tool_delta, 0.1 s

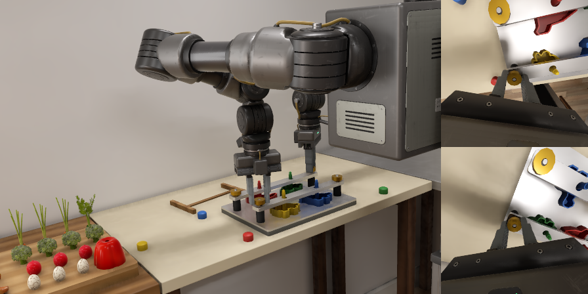R 241 427 1380, 0 100 -1, -38 -1 -93, 27. L 65 427 1143, -1 100 1, 99 0 15, 29. Base. Camera 1347, -2 24 97, 100 8 0

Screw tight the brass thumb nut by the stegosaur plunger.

R499499500500500537491 L498499501499499559490 B500500500
